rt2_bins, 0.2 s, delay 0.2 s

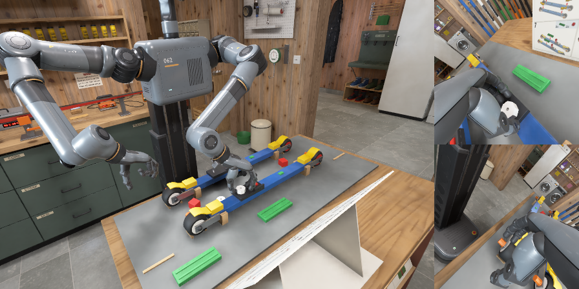R 314 -313 137, 1 1 -100, -20 98 1, 66, tips 17 5 124, 27 88 125, 6 88 125, -13 41 66. L 522 -50 91, 0 0 -100, -29 -96 0, 44, tips 17 -17 124, 26 -77 124, 6 -77 125, -13 -40 66. Base. Camera 1001 -462 576, -74 50 -45, 59 81 -6

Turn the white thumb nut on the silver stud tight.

0 128 128 128 128 128 128 79 128 128 128 128 128 128 128 128 128 128 128 128 128 128 128 128 128 128 229 128 126 128 128 130 128 128 129 128 128 128 128 128 128 128
